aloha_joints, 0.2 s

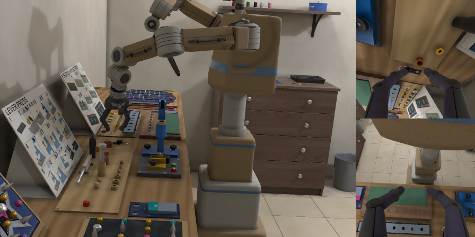R joints 119 2 -111 93 -70 58 90, 256 -80 280, -51 -2 -86, -1 100 -1, 47, tips 0 -33 146, 0 32 146. L joints 88 27 -110 70 -52 14 -22, 495 198 88, 9 -32 -94, 94 35 -3, 34, tips 0 26 146, 0 -25 147. Torso joints 600. Base. Camera 300 1895 562, -3 -97 -24, -100 2 5
[1.536, 0.465, -1.926, 1.218, -0.902, 0.247, -0.380, 0.27, 0.000, 0.026, 0.146, 0.000, -0.025, 0.147, 2.072, 0.028, -1.935, 1.616, -1.218, 1.012, 1.564, 0.38, 0.000, -0.033, 0.146, 0.000, 0.032, 0.146, 0.600, 0.000, 0.000, 0.000]

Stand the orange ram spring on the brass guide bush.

[1.464, 0.360, -1.945, 1.042, -0.846, 0.270, -0.409, 0.27, 0.000, 0.026, 0.146, 0.000, -0.026, 0.147, 2.071, 0.028, -1.934, 1.616, -1.218, 1.012, 1.565, 0.38, 0.000, -0.033, 0.146, 0.000, 0.031, 0.147, 0.600, 0.000, 0.000, 0.000]
